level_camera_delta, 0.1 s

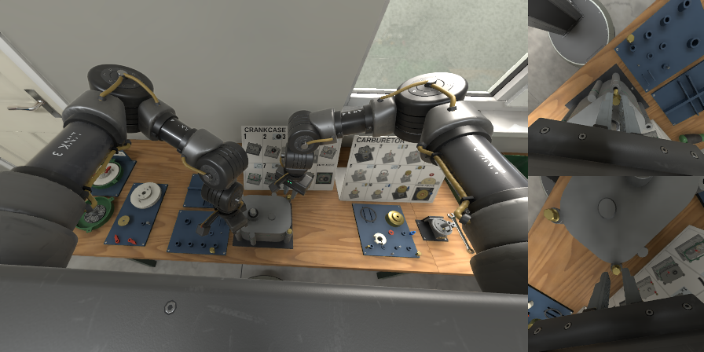R 93 612 337, 0 100 0, -81 0 59, 21. L -95 597 216, 0 100 0, -58 0 81, 12. Base. Head 3 56. Camera 750, 0 83 56, 100 0 0

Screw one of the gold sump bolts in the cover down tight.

R500505500500499500500 L500503500500500500488 B500500500 E500500
